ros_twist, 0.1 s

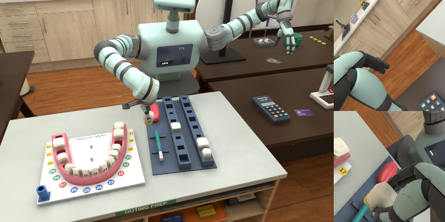R 553 -225 139, 2 13 -99, -100 9 -1, 35, tips 13 15 104, 17 63 105, 3 63 105. L 417 414 293, 0 0 -100, -100 0 0, 81, tips 13 10 103, 18 -89 104, 3 -90 105. Base. Camera 1347 -363 733, -79 21 -58, 26 97 0

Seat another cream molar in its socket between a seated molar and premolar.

right_twist: {linear: {x: -0.026, y: -0.160, z: 0.002}, angular: {x: 0.00, y: -0.01, z: 1.49}}
right_gripper: {position: 0.020}
right_thumb: {thumb_x: 0.000, thumb_y: 0.000, thumb_z: 0.000}
right_index: {index_x: 0.000, index_y: 0.000, index_z: 0.000}
right_middle: {middle_x: 0.000, middle_y: 0.000, middle_z: 0.000}
left_twist: {linear: {x: 0.000, y: 0.000, z: 0.000}, angular: {x: 0.00, y: 0.00, z: 0.00}}
left_gripper: {position: 0.081}
left_thumb: {thumb_x: 0.000, thumb_y: 0.000, thumb_z: 0.000}
left_index: {index_x: 0.000, index_y: 0.000, index_z: 0.000}
left_middle: {middle_x: 0.000, middle_y: 0.000, middle_z: 0.000}
cmd_vel: {linear: {x: 0.000, y: 0.000}, angular: {z: 0.00}}
